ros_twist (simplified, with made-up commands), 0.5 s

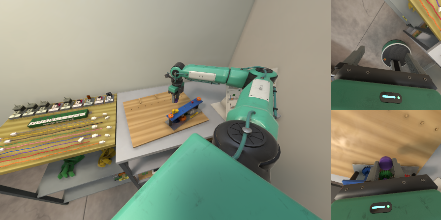R 477 -534 105, 0 0 -100, 10 -100 0, 34. L 534 299 267, 0 0 -100, 0 -100 0, 110. Base. Head -46 44. Camera 112 -60 582, 50 -51 -70, -72 -70 0

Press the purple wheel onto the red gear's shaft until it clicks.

right_twist: {linear: {x: -0.178, y: -0.089, z: 0.079}, angular: {x: -0.01, y: -0.01, z: -0.35}}
right_gripper: {position: 0.000}
left_twist: {linear: {x: 0.000, y: 0.000, z: 0.000}, angular: {x: 0.00, y: 0.00, z: 0.00}}
left_gripper: {position: 0.110}
cmd_vel: {linear: {x: 0.000, y: 0.000}, angular: {z: 0.000}}
head: {pan: 0.00, tilt: 0.00}
